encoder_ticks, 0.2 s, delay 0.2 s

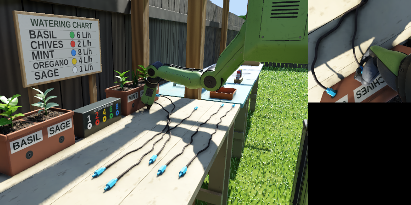R joints 31 13 67 -75 -116, 626 -365 29, 48 -72 -51, -1 58 -82, 0, tips 21 35 105, 20 53 106, 7 44 66, -10 42 58. Torso joints 778. Base. Camera 50 750 370, 42 -87 -26, -90 -44 0
2403,2198,2808,1192,729,0,21,35,105,20,53,106,7,44,66,-10,42,58,778,0,0,2048

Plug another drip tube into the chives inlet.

2405,2198,2806,1189,727,10,16,29,106,18,64,108,6,44,74,-10,40,66,778,0,0,2049
